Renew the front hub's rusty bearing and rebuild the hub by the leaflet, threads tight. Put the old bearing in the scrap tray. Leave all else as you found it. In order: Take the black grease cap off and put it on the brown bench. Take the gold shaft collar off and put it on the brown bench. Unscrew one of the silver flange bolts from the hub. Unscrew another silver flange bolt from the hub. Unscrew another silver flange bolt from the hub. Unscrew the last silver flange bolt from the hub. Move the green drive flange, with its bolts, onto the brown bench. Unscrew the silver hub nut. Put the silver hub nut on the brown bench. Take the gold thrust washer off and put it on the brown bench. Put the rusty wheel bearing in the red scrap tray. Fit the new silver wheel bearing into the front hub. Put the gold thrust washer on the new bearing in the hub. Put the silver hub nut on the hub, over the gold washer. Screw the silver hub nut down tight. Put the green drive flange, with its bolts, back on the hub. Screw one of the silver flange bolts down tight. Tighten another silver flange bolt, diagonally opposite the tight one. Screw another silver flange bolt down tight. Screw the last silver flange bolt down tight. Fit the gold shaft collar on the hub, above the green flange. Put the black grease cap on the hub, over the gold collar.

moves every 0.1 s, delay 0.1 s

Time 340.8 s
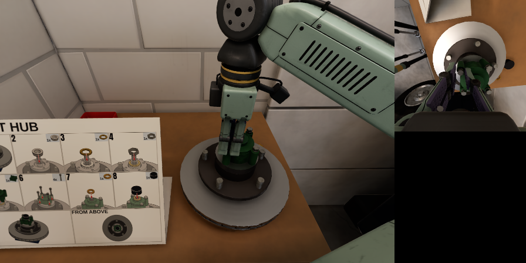C540 R518570323500600500503500600019e581545269

R500500500500481500500e500498498
R500500499500513500500e496484485
R500500499500541500500e495480482
R500500499500555500500e496488489
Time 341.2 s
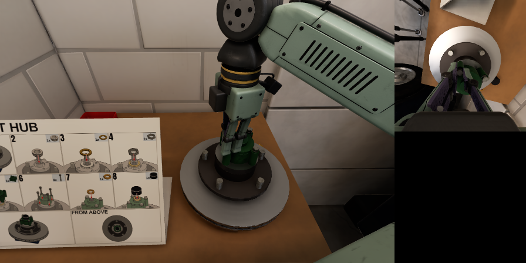C540 R518570323500600500475500597012e580542267

R500500499499559500500e499495496
R500500499499560500500e500500500
R499500499500559500500e501502502
R499500499500559500500e501503503
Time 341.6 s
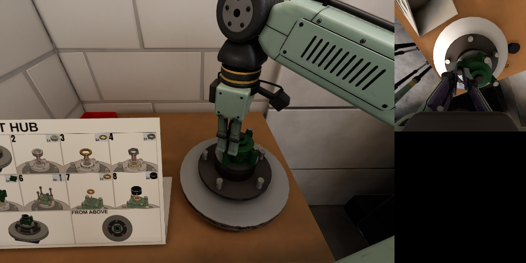C540 R518570323500600500553500585012e580539264

R499500499500560500500e500500500
R499500499499559501500e500500500
R499500499500559501500e500502501
R499500499500559500500e499498499
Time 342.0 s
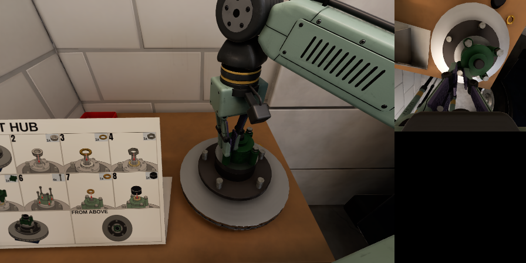C540 R518570323500600500599500517012e580539265

R499500499500559500500e499498499
R499500500500559501500e500500501
R499500500500554501500e500501502
R499500500500536501500
